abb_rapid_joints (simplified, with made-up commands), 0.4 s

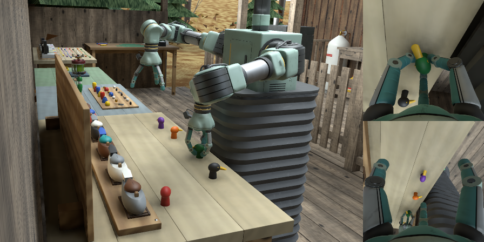R joints 111 77 -102 131 -119 114 23, 340 -361 184, 0 0 -100, -99 13 0, 142, tips 0 -82 147, 71 41 147, -71 41 147. L joints 84 26 -110 139 -140 95 -48, 290 89 23, 0 -1 -100, -71 -70 0, 17, tips 0 17 146, 14 -8 146, -14 -8 146. Torso joints 402. Base. Camera 829 1241 507, -36 -89 -28, -93 36 4
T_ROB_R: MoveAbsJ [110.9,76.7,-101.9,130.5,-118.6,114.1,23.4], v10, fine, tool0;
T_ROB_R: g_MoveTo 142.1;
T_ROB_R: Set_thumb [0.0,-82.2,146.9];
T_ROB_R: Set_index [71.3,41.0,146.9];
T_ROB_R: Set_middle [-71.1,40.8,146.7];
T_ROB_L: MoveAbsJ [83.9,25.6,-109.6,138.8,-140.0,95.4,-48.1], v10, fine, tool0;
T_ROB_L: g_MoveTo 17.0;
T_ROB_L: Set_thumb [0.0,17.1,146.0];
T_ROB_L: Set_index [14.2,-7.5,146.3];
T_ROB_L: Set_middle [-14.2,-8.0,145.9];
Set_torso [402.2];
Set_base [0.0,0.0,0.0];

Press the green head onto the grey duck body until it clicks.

T_ROB_R: g_MoveTo 124.5;
T_ROB_R: Set_thumb [0.0,-69.8,146.5];
T_ROB_R: Set_index [60.3,35.0,146.9];
T_ROB_R: Set_middle [-60.1,34.8,146.7];
T_ROB_L: MoveAbsJ [85.4,25.9,-108.2,139.6,-137.8,96.0,-48.2], v20, fine, tool0;
T_ROB_L: g_MoveTo 2.0;
T_ROB_L: Set_thumb [0.0,8.0,141.7];
T_ROB_L: Set_index [1.1,-0.6,138.9];
T_ROB_L: Set_middle [-1.5,-0.7,138.6];
